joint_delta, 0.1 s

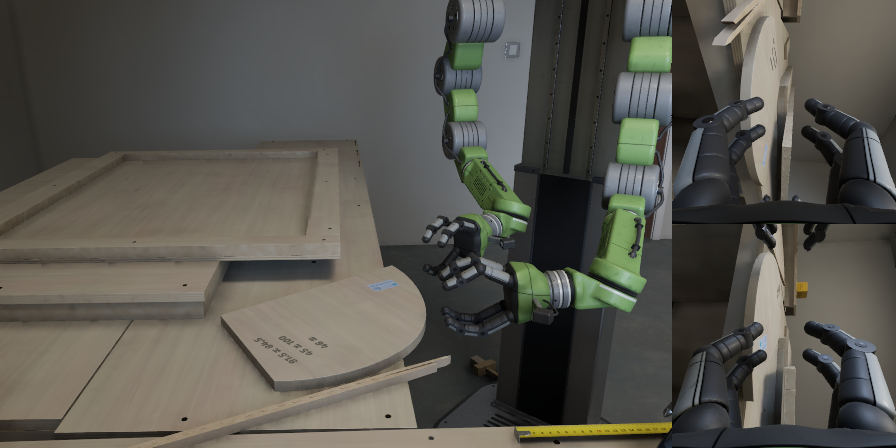R joints -53 -35 47 62 68 67 -93, 488 -12 941, 99 -8 -9, 9 -1 100, 45, tips 18 -30 147, 18 31 146, -18 31 146, -18 -30 146. L joints 15 18 -13 75 109 -74 103, 634 114 942, 66 -75 -10, 7 -7 100, 45, tips 18 30 146, 18 -31 147, -18 -31 147, -18 30 147. Torso joints 790. Camera 1357 557 1341, -69 -66 -31, -69 73 -2

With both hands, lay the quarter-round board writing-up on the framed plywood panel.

R500494507503503500494501t500500500i500501500m500501500r500500500 L500497502508496500507501t500500500i500500500m500500500r500499500 T475
